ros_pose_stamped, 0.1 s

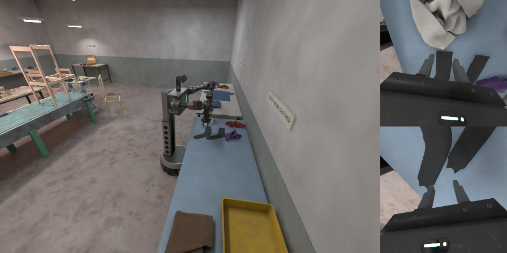R 477 -176 167, -1 -1 -100, 99 -11 -1, 45. L 448 166 172, 2 0 -100, 100 1 2, 45. Base. Camera 811 -1887 1180, -26 82 -50, 95 31 2
right_pose: {position: {x: 0.4771, y: -0.1759, z: 0.1673}, orientation: {x: -0.746, y: -0.666, z: 0.004, w: 0.001}}
right_gripper: {position: 0.0452}
left_pose: {position: {x: 0.4482, y: 0.1664, z: 0.1719}, orientation: {x: 0.703, y: 0.711, z: 0.008, w: 0.005}}
left_gripper: {position: 0.0451}
base: {forward: 0.0000, left: 0.0000, turn_left: 0.000}

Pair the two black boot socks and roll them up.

right_pose: {position: {x: 0.4861, y: -0.1745, z: 0.1521}, orientation: {x: -0.785, y: -0.619, z: 0.001, w: -0.002}}
left_pose: {position: {x: 0.4828, y: 0.1586, z: 0.1597}, orientation: {x: 0.700, y: 0.714, z: 0.014, w: 0.010}}
